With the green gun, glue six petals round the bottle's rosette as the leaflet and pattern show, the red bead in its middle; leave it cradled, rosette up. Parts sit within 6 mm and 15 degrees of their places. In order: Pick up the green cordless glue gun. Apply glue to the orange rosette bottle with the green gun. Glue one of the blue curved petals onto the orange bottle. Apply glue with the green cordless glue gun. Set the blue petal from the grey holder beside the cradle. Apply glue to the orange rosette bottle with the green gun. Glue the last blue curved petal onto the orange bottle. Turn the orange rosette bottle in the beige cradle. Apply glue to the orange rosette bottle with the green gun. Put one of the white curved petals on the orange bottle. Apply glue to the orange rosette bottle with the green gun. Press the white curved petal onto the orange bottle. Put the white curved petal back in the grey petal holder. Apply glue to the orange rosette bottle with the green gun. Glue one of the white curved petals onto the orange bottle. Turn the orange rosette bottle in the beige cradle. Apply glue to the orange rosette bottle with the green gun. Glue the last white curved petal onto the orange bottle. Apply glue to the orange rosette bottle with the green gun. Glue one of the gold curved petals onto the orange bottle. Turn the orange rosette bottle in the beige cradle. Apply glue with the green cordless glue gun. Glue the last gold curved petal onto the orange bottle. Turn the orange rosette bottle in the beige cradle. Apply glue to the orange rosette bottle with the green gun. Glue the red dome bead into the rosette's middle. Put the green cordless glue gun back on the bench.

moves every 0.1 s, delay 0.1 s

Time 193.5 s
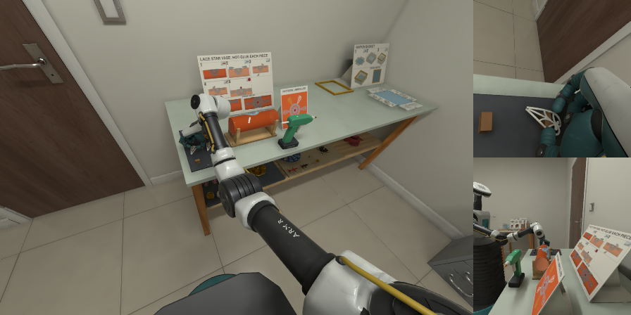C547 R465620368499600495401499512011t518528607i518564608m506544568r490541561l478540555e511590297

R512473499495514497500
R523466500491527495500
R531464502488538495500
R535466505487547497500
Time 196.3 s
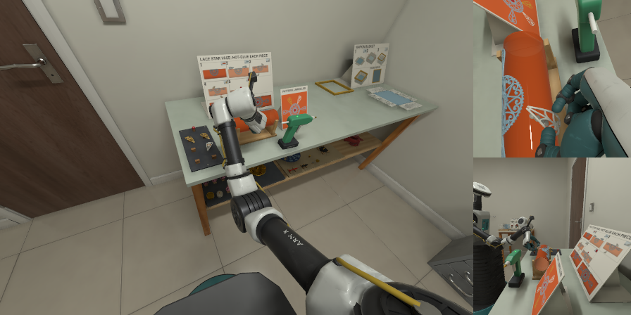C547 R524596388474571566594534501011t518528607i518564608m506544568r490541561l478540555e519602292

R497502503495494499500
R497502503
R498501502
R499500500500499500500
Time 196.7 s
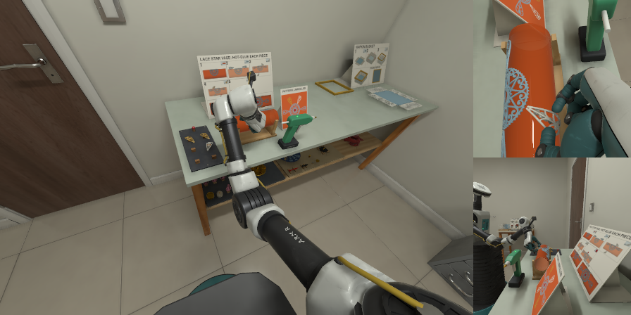C547 R523598389471574560594533505011t518528607i518564608m506544568r490541561l478540555e520600293

hold
R499498499
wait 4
R499499500
R499500501
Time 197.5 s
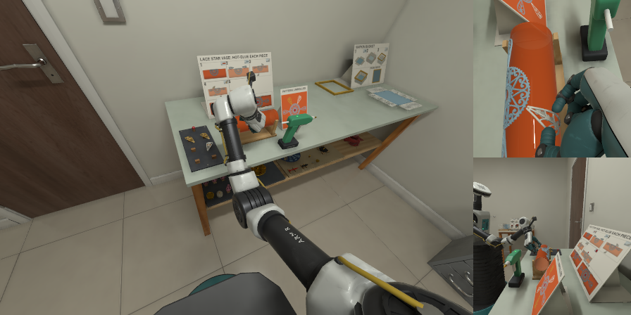C547 R523598389470574560594533506011t518528607i518564608m506544568r490541561l478540555e520600293

R498501501
R498502502
hold
hold
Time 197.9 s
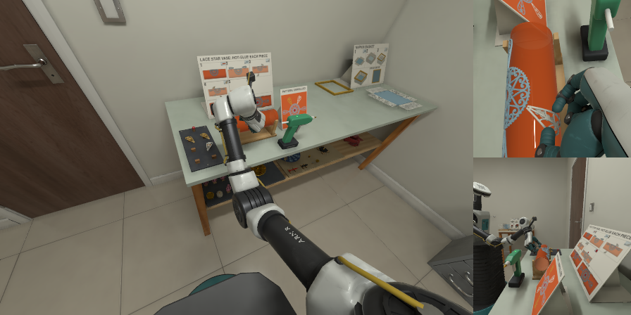C547 R523598390470574560594533505011t518528607i518564607m506544568r490541561l478540555e520600294

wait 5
R499501500t498501499i501496500
hold
R498502501
hold
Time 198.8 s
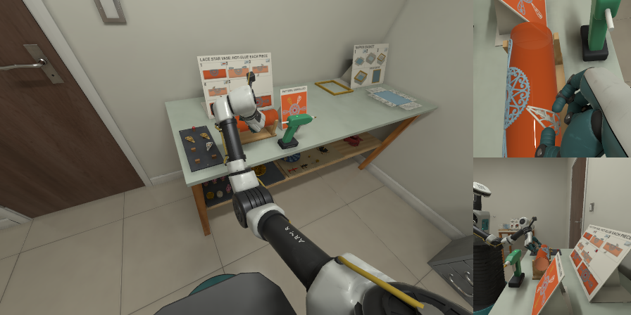C547 R523598390470574560594533505011t518528607i518564607m506544568r490541561l478540555e520600294

R498501501
hold
hold
hold
R499499499
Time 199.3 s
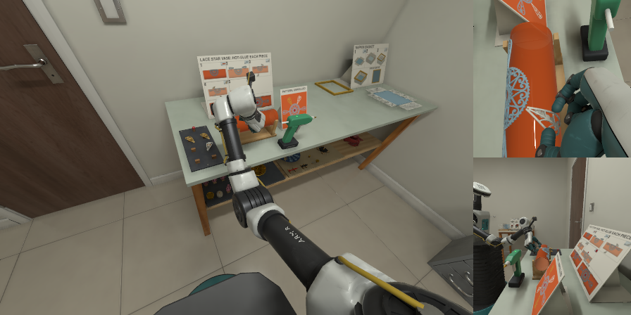C547 R523598390470574560594533505011t518527607i518564607m506544568r490541561l478540555e520600294

R500499498
R500499497
R500498496
R500499496
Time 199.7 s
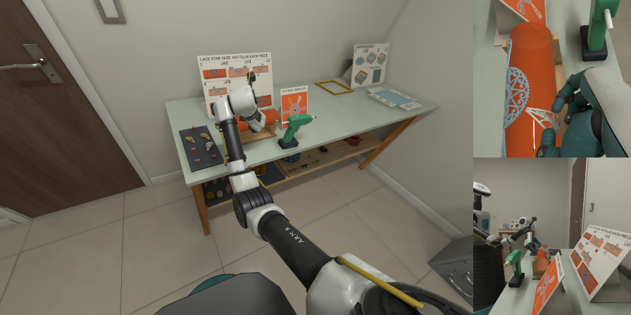C547 R523598389470574560594533506011t517528607i518564608m506544568r490541561l478540555e520601293

R501499496
hold
R500499498
hold
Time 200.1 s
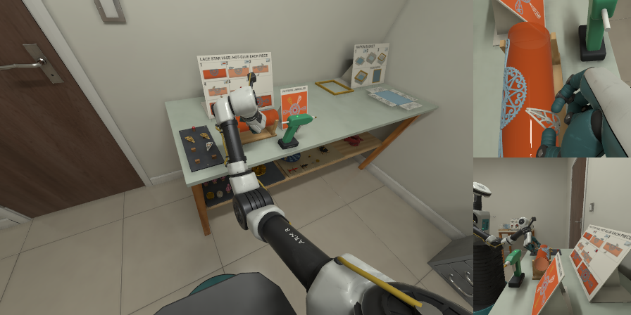C547 R523598388470574560594533506011t517528607i518564608m506544568r490541561l478540555e520601293

hold
hold
R500496498
R500494496
R500489495499501498500
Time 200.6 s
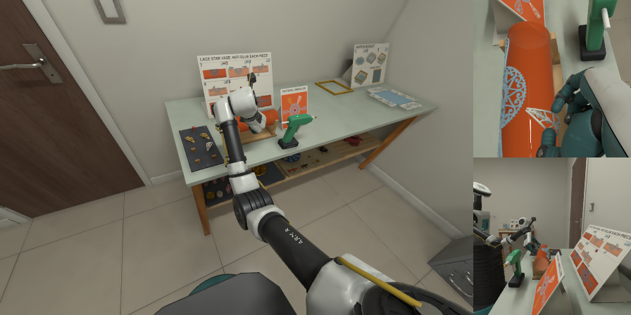C547 R523598388470574560594533506011t517528607i518564608m506544568r490541561l478540555e520601293

R499483495497502496500
R492477500494503492500
R485475505490505488500
R479480507486505488500
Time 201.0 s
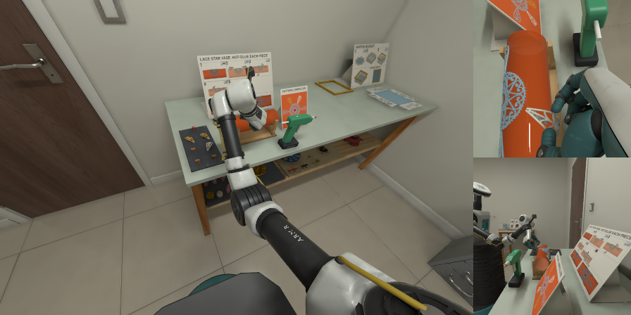C547 R523593387475578558596529502011t517528607i518564608m506544568r490541561l478540555e518597295

R477487506484504490500
R479494504483504493500
R482502501483504496500
R487507497485504499500t501502499
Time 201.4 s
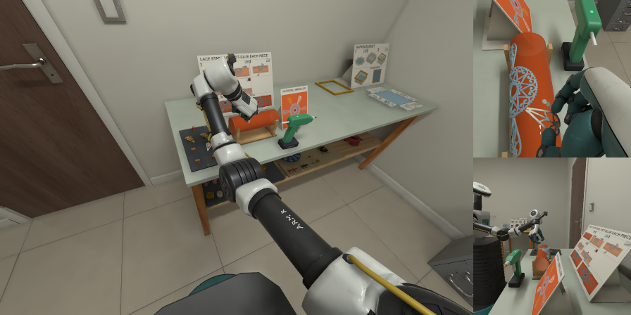C547 R515589390490591540599514492011t517528607i518564608m506544568r490541561l478540555e511577302

R492509496490502500500
R497506497
hold
hold
